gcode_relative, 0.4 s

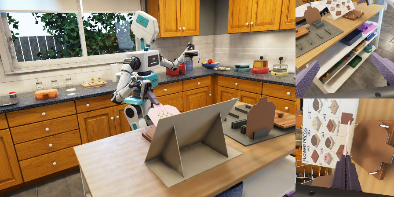R 486 -622 172, 77 -47 -43, -36 23 -90, 1. L 404 280 313, 27 -82 -50, -95 -30 -3, 128. Base. Camera 1019 -1626 535, -49 83 -28, 87 49 -6

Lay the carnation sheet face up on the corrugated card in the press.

T1 G91 G1 X-7.3 Y-12.7 Z-3.6 A-0.1 B0.0 C0.2 S0.4
